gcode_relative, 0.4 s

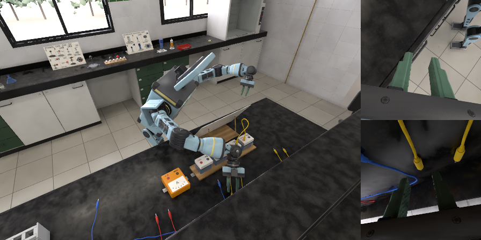R 663 -487 44, 25 -68 -69, 94 33 1, 34. L 541 392 126, -5 -54 -84, -99 12 -2, 26. Base. Camera 658 -1061 956, -36 69 -63, 90 44 -3

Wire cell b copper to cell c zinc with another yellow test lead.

T1 G91 G1 X1.6 Y-8.8 Z-27.8 A0.0 B0.0 C-0.4 S34.5
